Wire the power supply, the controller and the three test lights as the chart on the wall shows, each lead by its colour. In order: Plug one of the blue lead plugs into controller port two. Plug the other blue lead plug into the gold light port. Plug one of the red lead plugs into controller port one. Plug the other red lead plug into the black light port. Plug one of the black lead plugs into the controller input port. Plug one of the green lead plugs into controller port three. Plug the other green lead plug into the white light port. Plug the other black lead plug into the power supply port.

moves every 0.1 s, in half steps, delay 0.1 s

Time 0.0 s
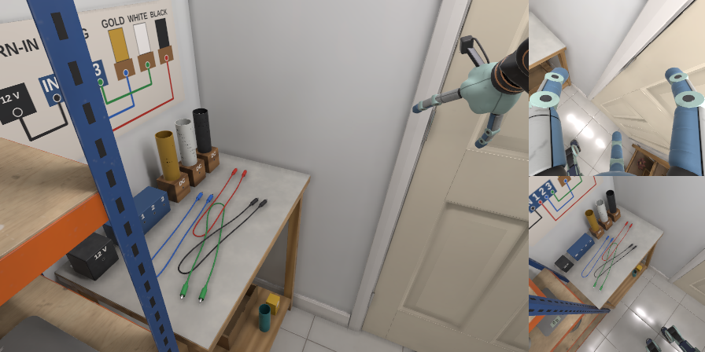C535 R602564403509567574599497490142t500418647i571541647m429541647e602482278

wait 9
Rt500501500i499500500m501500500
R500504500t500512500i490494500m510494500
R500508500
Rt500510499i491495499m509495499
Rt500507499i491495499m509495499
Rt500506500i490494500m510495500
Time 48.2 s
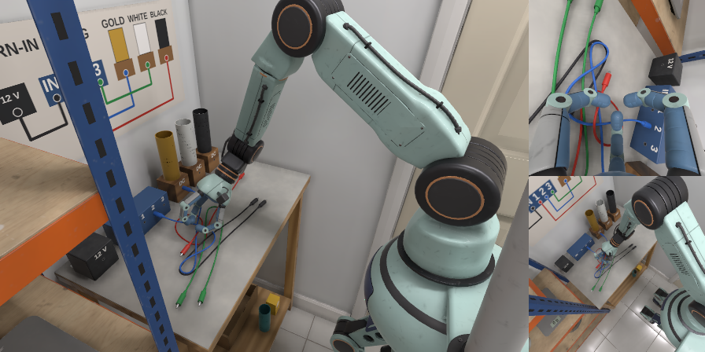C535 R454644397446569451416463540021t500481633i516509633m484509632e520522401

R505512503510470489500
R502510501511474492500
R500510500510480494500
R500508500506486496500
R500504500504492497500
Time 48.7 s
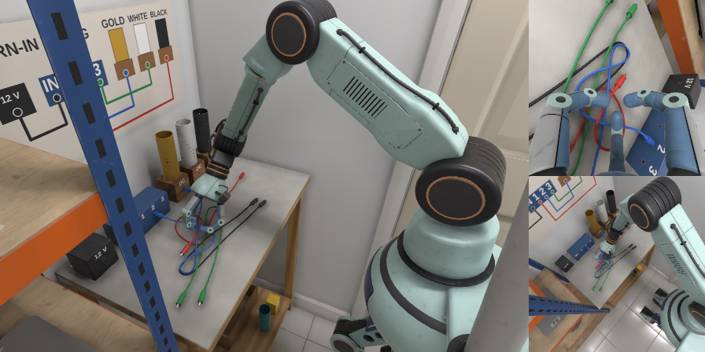C535 R455647398465577446407467514021t500481633i516509633m484509632e517526401

hold
R500500500501498498500
hold
hold
R489502481
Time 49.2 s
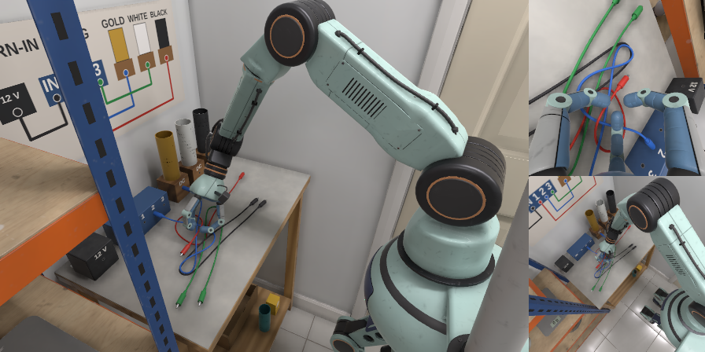C535 R455647398467578446406469512021t500481633i516509633m484509632e516526401

R480506464500498500500
R479510461500496500500
R482510469502496501500
R487514476500496500500
R492516480500496500500
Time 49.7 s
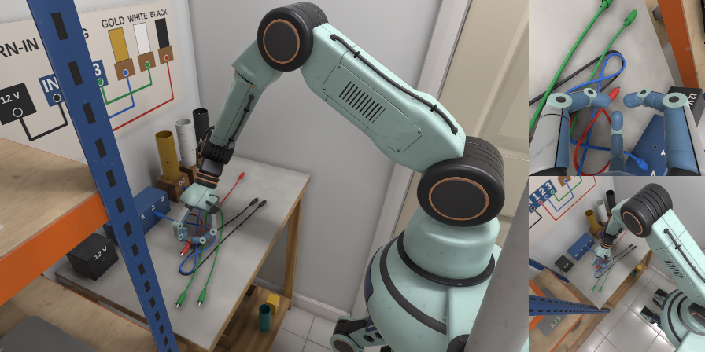C535 R451650389469578446405469509021t500481633i516509633m484509632e513528396

R492520485
R494522490
R497522496
R500518500
R501512507
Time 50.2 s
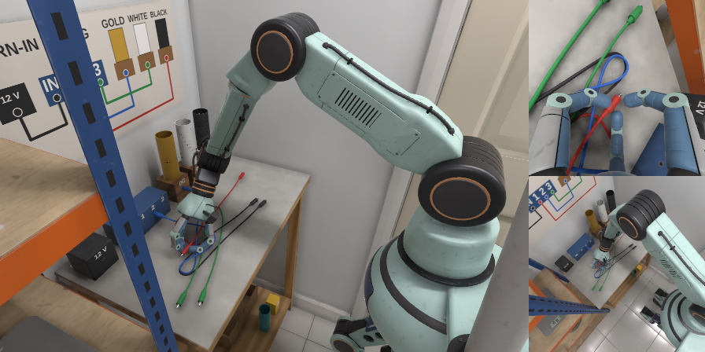C535 R450655387470578445405469508021t500482632i516509633m484509632e510531396

R504508515
R506508521
R507508521t500497502
Rt500496503
R502510505t500501503i496497500m503497501
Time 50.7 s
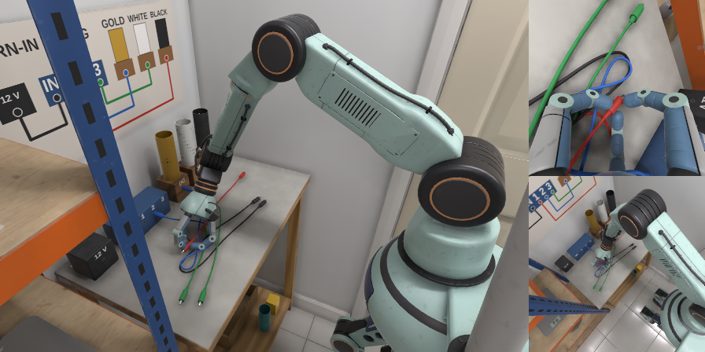C535 R451655390470578446405469508019t500485631i516509633m485510632e511532398

Rt500502502m503497500
Rt500503501i495497500m504497500
Rt500498501i495498500m499499500
Ri495498500
Ri495497500
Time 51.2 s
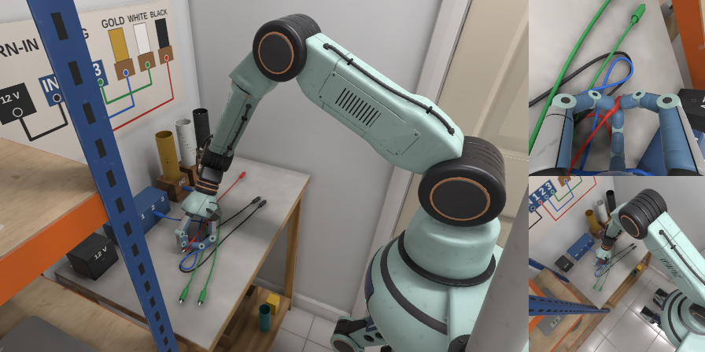C535 R451655390470578446405469508011t500487631i511506633m487509633e511532398

Rt500502499i495497496m505496496
hold
R498508504t500503499i497498497
R498500504t500503499m506495496
R498490504i498499499
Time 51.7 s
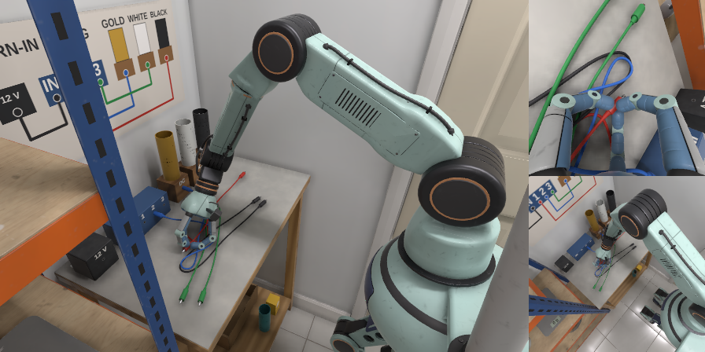C535 R451655390470578446405469508008t500487631i507504630m488509632e511532398

R499478502t500504498i497498498m507494495
R500470500
R501474498t500506497i496498498m507493495
R500480500t500507496i496498498m508493494
R500488500t500508495i496498497
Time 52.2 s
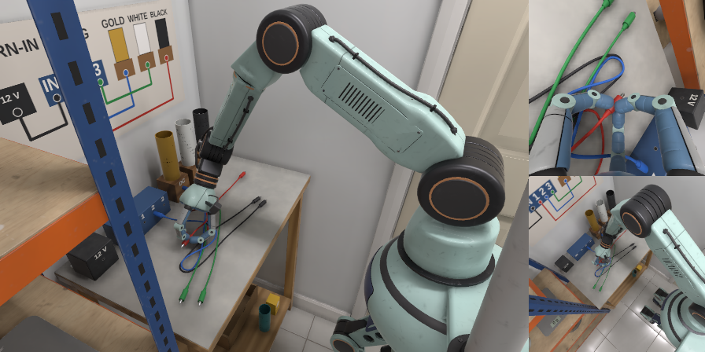C535 R451649390469578446405468508006t500486633i505502628m490509632e513528397

Rm509492493
hold
Rt500509494i498499500m507490493
hold
hold
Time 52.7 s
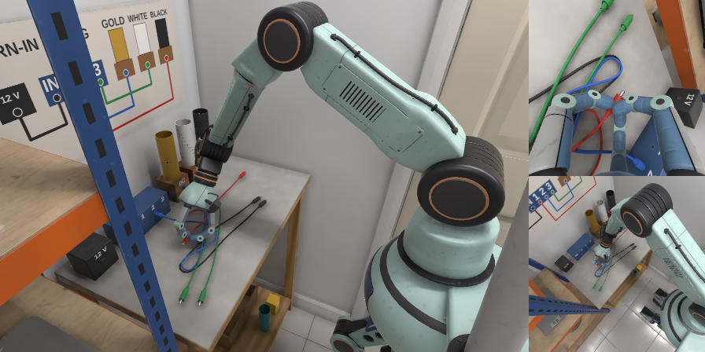C535 R451648390469578446405468508003t500486633i502501626m493509631e513527397

R496494498497506501500
R491488496497514501500
R478486489497522501500
R465488481499526502500i499500501m505489494
R454500475500528500500
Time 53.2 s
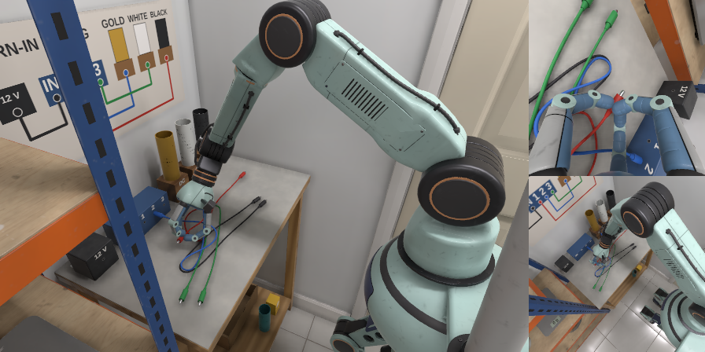C535 R447646389462577448407468520003t500486633i502501626m493509631e514525395

R448510475503530499500
R457518479504528495500t500510493i498500501m506488493
R469522485505524494500t500512492i497499500m507487492
R482522491504518495500t500511493i498500501m505488493
R493520496504512497500t500511492
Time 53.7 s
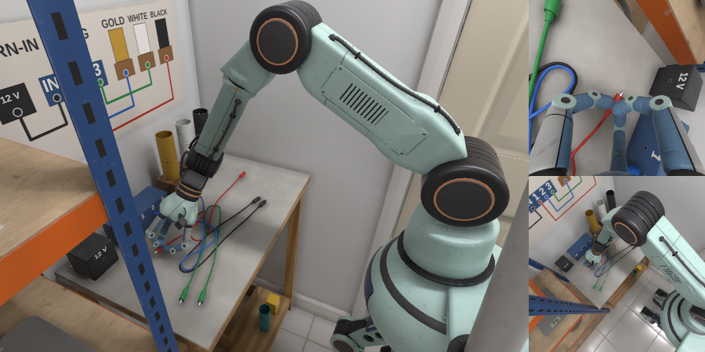C535 R436650383454580462414470541002t500487634i502501627m493509632e510526388

R498522499503506499500t500510492i499500501
R498524499t500508494i500500501m505494495
R500516500t500503498m501497498
Rt500499500i501500500m499500500
Rt500496500i503502500m497501500
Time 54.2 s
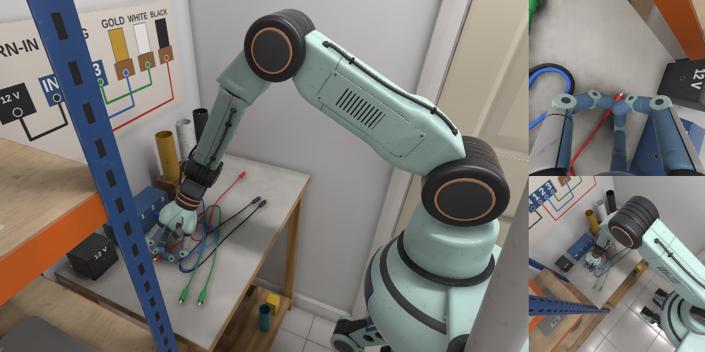C535 R435655383453581464415470544003t500487634i502501627m493510632e508529387

R500500500t500494500i506503501m495502500
Rt500495499i511507503m493502500
Ri510506504m494500500
Ri508505503
Ri505503503
